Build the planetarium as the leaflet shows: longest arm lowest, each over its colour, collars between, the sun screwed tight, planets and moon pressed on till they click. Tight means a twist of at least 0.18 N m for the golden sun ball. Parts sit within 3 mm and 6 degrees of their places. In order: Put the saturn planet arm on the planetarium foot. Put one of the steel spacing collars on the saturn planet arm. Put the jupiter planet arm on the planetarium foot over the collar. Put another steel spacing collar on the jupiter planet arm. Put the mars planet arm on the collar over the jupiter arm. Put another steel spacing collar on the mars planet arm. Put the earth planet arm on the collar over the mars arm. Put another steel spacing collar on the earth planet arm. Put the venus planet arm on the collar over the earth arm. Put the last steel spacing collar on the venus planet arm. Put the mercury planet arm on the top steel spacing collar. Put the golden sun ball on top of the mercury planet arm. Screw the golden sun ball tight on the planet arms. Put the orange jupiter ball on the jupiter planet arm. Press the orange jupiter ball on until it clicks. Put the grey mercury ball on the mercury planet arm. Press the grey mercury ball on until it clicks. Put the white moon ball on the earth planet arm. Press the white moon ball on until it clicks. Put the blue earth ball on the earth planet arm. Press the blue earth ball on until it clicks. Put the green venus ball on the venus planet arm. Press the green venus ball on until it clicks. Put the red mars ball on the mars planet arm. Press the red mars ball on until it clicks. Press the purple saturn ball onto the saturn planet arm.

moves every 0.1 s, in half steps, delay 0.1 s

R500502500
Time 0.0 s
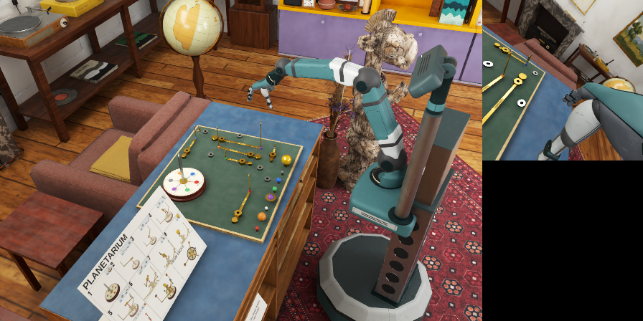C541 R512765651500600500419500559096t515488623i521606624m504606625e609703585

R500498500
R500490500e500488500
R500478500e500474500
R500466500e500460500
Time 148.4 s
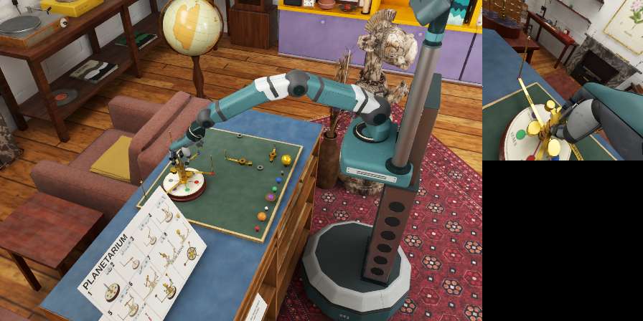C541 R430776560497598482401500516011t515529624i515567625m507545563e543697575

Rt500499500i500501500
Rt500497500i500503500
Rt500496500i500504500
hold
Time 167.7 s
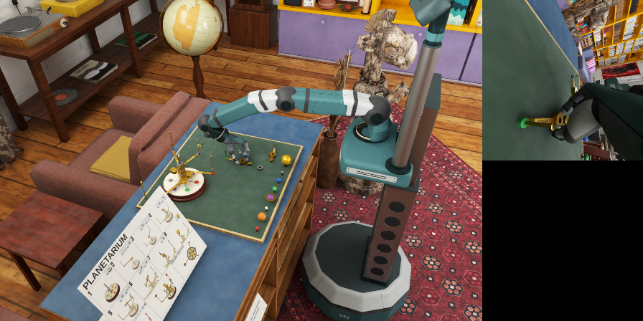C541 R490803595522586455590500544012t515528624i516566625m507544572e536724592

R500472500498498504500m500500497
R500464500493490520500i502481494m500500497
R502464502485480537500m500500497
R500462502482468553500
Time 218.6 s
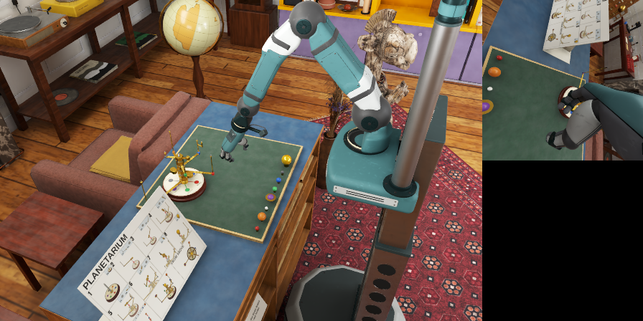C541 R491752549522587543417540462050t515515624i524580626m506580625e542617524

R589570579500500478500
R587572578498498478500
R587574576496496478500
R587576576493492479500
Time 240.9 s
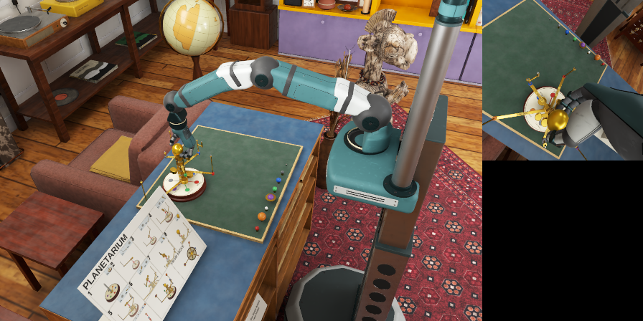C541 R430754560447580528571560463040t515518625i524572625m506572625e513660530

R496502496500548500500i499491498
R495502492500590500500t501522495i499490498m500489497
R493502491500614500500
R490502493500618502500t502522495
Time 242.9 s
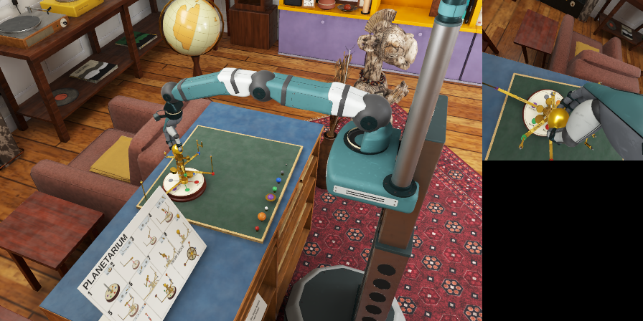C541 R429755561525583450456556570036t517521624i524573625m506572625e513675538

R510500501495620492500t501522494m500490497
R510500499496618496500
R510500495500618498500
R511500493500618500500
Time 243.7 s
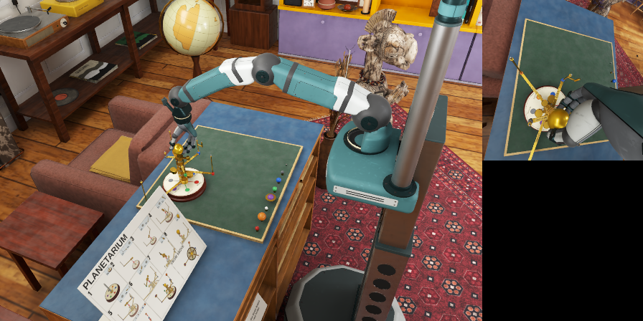C541 R430755561443580482576560524036t517520625i524572625m506571625e515658533

R501500492500572500500t500506499i500498500m500497500
R500500498500528500500t500499500i500501500m500501500
Rt500497500i500503500m500503500
Rt500495500i500505500m500505500
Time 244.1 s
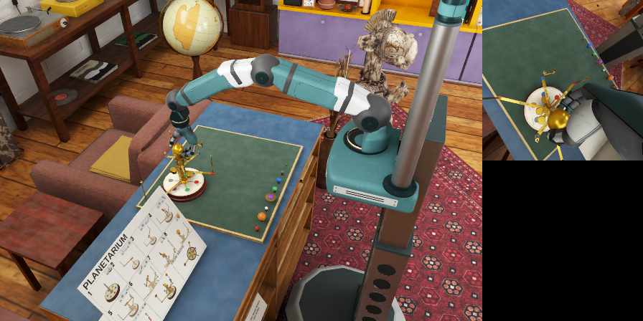C541 R430755560441580507580560491039t517519625i524573625m506572625e514659532

Rt499494500i500507500m500507500
Rt499496500i500505500
Rt499499499i500502500m500503500
hold
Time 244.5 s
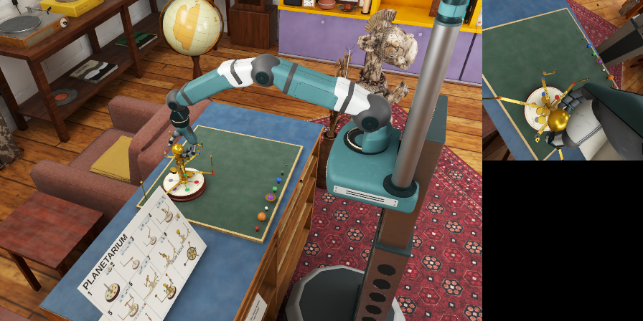C541 R430755561440580507579560491051t516513625i524579625m506579625e514658532

Rt499501500
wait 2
R500496504500454500500
R499492510500406500500
R499494514500384500500
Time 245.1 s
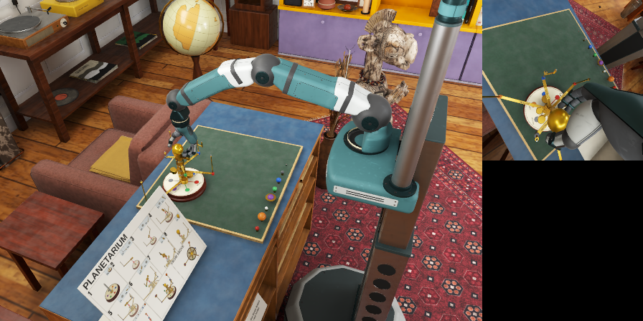C541 R430754560440580494579560508050t515514624i524579625m506580625e515658533

R495500512500382500500
R491502507500380500500
R490502505500382500500
R490502505500382502500
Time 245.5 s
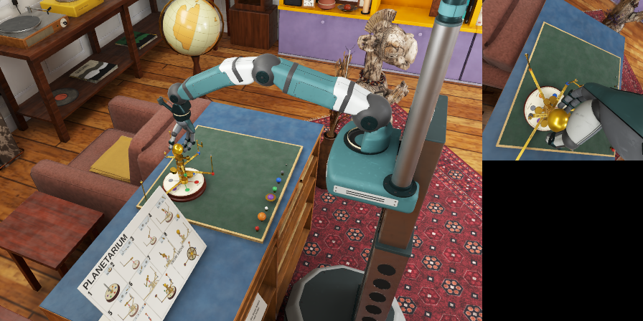C541 R430753561460580455554560559050t515514624i524579625m506580625e515661536

R490502503502382502500
R490502501504382506500
R490502497507382511500
R490502493511382513500
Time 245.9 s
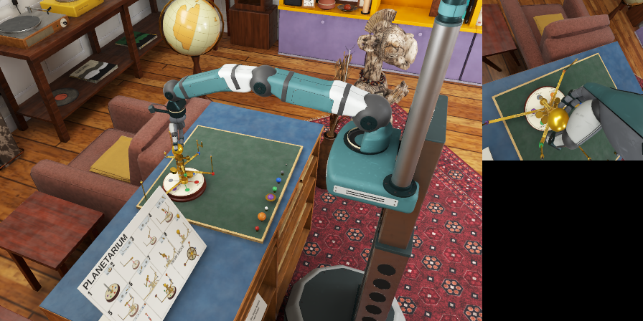C541 R429753561505580441491560580050t515514625i524579625m506580625e513673538

R493502491513382511500
R493500491515382509500
R495500490518382505500
R497500488518382503500
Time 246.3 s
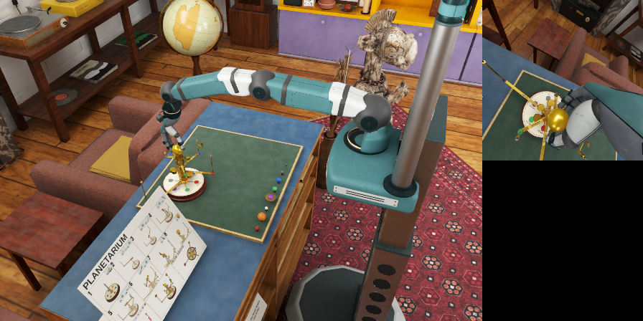C541 R429753561542587475423549541050t515514625i524579625m506580625e512674536

R499502488516384499500
R501502488516384495500
R503504488515384491500
R505504490513384487500
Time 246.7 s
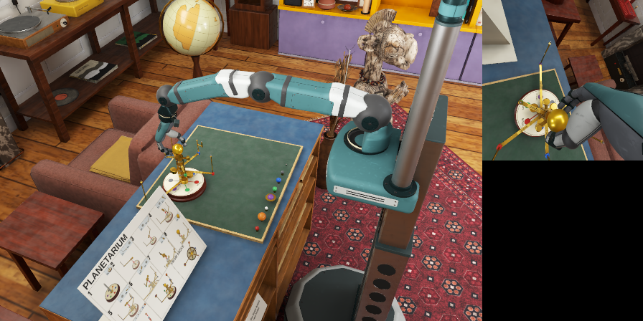C541 R429753560546587518414548484050t515514625i524579625m506580625e511674533

R509504491511382485500
R509504493507382484500
R508502497505382482500
R510502499503382484500
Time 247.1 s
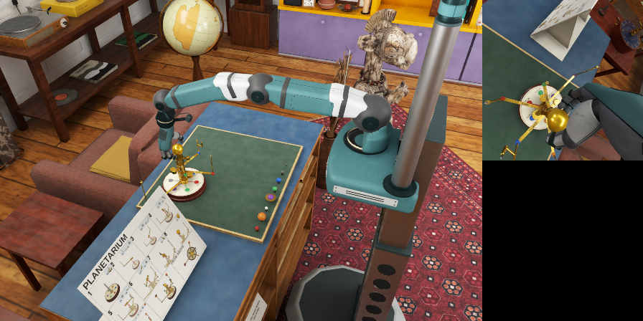C541 R429753560521581555457558431050t515514625i524579625m506580625e510674530

R510502501501382488500
R512502503501382492500
R512502505500382496500
R510506507500382498500
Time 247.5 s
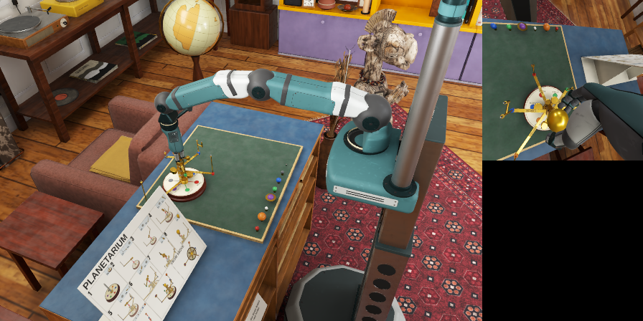C541 R429753560473580554535561429050t515514625i524579625m506580625e512665529

R509510509500390498500t500505500i500495500m501496500
R506508506500430500500
R502504502500472500500m500496500
Rt500504500i500496500m500496500
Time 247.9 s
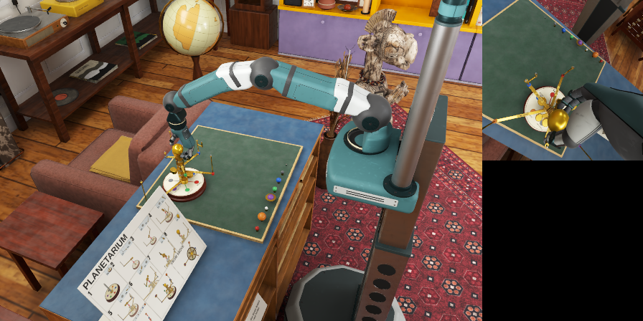C541 R430754560446580528570561463043t515518625i524575625m507576625e513660530

Rt500499500i500496501m500496501
R500502500i500496500m500496500
Ri500501500m500495500
Rt500505499i500498499m500498499
Rt501513498i499494499m500496499
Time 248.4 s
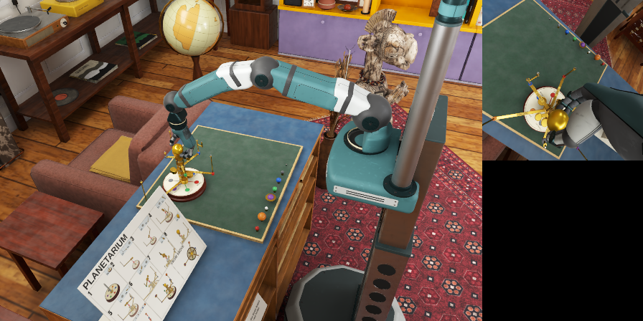C541 R430755560447580528571560463041t515517625i524573625m507572626e513660530

Rt501520496i499490498m500492497
R498502500500508500500t501515497i499492499m500493498
R496502496500546500500t501515498i499491499m499492498
R494502494500590500500
R490502493500612500500t502516497
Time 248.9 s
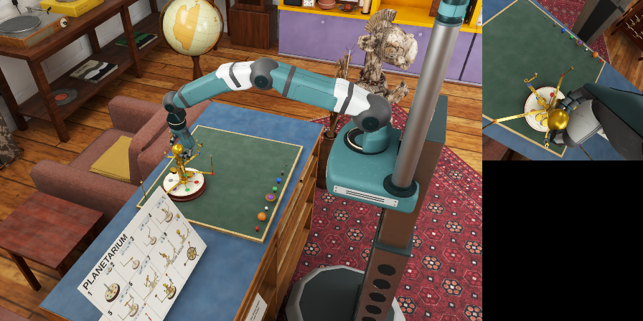C541 R430755560451580534566560454038t515520624i524572625m507572625e513661530

R488502493500618502500t502517496i499491498m500491497
R488502497500618506500t502519496i498490498
R490504499499618510500
R490502501499618514500t503520495i498489497m500490497
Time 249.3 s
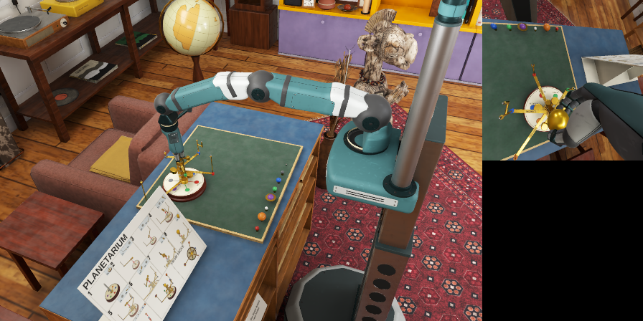C541 R429755560496580560502561420037t514520624i524572626m506572625e510674529

R490502503497620518500t503521495
R491502507495618518500t504521495
R493500508491616517500
R495500510489618513500m499489496
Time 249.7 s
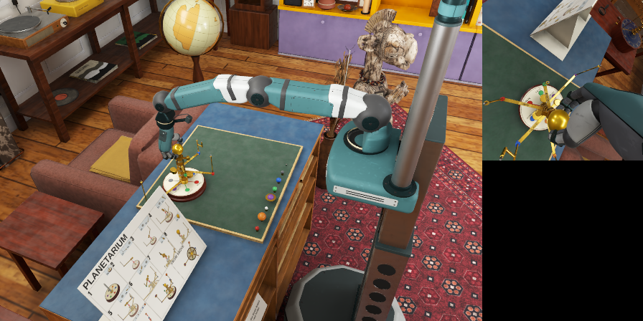C541 R429755560534583544436555447037t513520624i524572625m506573626e510676531

R495502512487618511500
R497502512485618509500
R499502512485618507500
R499502512484618503500t504518496i498487497m500487496
